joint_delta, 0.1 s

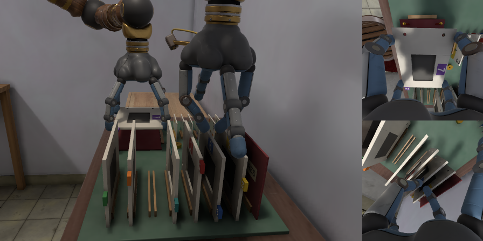R joints 36 91 -104 91 90 -76 54, 739 -171 1045, 0 0 -100, 100 0 0, 9, tips 0 -14 179, 145 0 157, 0 14 179, -146 0 157. L joints 41 66 -96 112 65 -93 -64, 591 96 968, 1 0 -100, 71 71 0, 186, tips 0 107 179, 98 0 181, 2 -99 180, -100 3 180. Torso joints 454. Base. Camera 613 -627 1217, 13 93 -34, 99 -12 5

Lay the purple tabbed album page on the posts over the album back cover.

R498492496496493504499499t500500500i500500500m500500499r501500500 L506500498497503496499484t500487503i482512502m487521503r525490503 B500500500
